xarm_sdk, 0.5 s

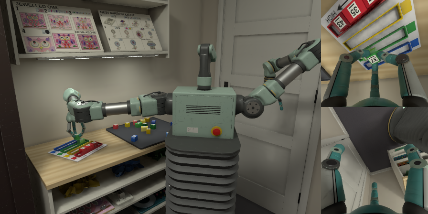R 347 -362 238, 0 0 -100, 0 100 0, 142, tips 0 -82 147, 71 41 147, -71 41 147. L 114 746 83, 0 -1 -100, -95 31 -1, 24, tips 0 16 145, 19 -10 146, -20 -10 147. Base. Camera -1050 -6 584, 95 19 -25, 20 -98 -1
right.set_servo_cartesian([346.8, -361.8, 238.0, 179.9, -0.1, -180.0])
right.set_gripper_position(850)
right.move_thumb(0.0, -81.8, 146.7)
right.move_index(70.7, 40.8, 146.7)
right.move_middle(-70.7, 40.8, 146.7)
left.set_servo_cartesian([114.4, 746.5, 83.0, -179.6, -0.4, -107.9])
left.set_gripper_position(144)
left.move_thumb(0.0, 16.2, 145.2)
left.move_index(19.1, -10.1, 146.4)
left.move_middle(-19.9, -9.8, 146.6)
base.move(0.0, 0.0, 0.0)

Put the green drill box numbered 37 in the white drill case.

right.set_servo_cartesian([346.8, -361.8, 238.1, 179.9, -0.1, -180.0])
left.set_servo_cartesian([110.0, 753.3, 79.1, -179.9, 0.1, -107.3])
left.set_gripper_position(56)
left.move_thumb(0.0, 10.9, 143.0)
left.move_index(6.3, -5.4, 141.3)
left.move_middle(-6.4, -5.8, 141.1)
